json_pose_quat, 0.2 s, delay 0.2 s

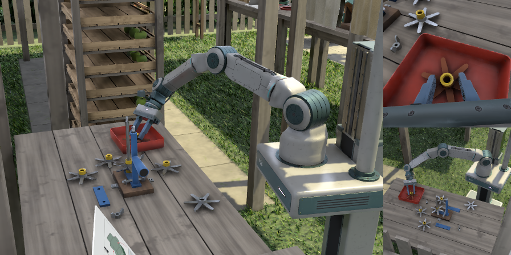R 558 -464 34, 54 45 -71, 64 -77 0, 42. Camera 668 1321 791, -17 -91 -38, -98 18 1
{"arm": {"position": [0.558, -0.464, 0.034], "rotation": [0.128, -0.870, -0.315, -0.358], "gripper": 0.042}}

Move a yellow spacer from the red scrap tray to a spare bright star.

{"arm": {"position": [0.559, -0.463, 0.039], "rotation": [0.127, -0.870, -0.315, -0.358]}}
